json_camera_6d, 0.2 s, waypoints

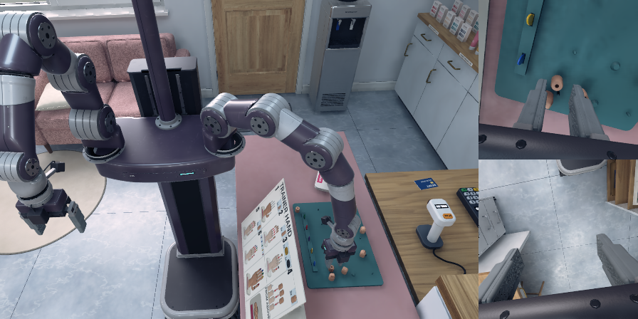R -452 171 833, 3 71 71, 100 -5 1, 94. L 322 348 1120, 2 71 70, 98 -14 11, 30. Base. Camera 1105, -3 -71 -70
{"right": {"position": [-0.452, 0.171, 0.833], "rotation": [-0.044, -0.704, 0.709, 0.999, -0.049, 0.013], "gripper": 0.094}, "left": {"position": [0.322, 0.348, 1.120], "rotation": [-0.179, -0.690, 0.701, 0.984, -0.142, 0.111], "gripper": 0.030}, "base": [0.000, 0.000, 0.000]}

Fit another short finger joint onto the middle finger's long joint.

{"right": {"position": [-0.452, 0.171, 0.833], "rotation": [-0.044, -0.704, 0.709, 0.999, -0.050, 0.012], "gripper": 0.094}, "left": {"position": [0.321, 0.359, 1.126], "rotation": [-0.179, -0.690, 0.701, 0.984, -0.142, 0.111], "gripper": 0.030}, "base": [0.000, 0.000, 0.000]}
